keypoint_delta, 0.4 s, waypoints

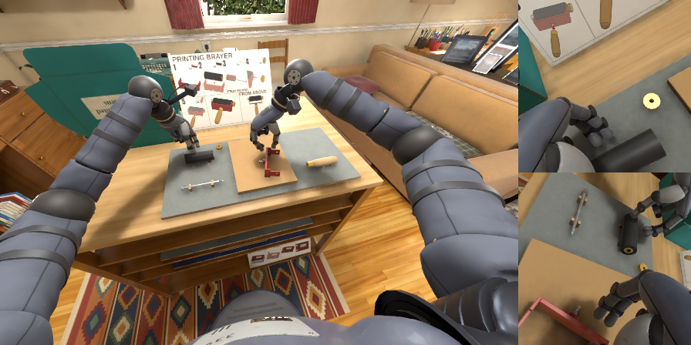R 27 369 450, 17 98 -1, -98 17 7, 24, tips 15 27 124, 24 66 125, 6 66 125, -10 40 66, -21 39 60. L -232 398 474, 29 91 -29, 22 -36 -91, 46, tips 15 -16 124, 24 -77 125, 6 -77 125, -10 -40 66, -21 -39 59. Head -8 49. Camera 468, 0 75 67, 100 0 0

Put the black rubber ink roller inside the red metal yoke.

R499532505486503500518498498t501513497i500492499m500493498r500500498l501500499 L510532496498501505500498497t500500500i500500500m500500500r500500500l501500500
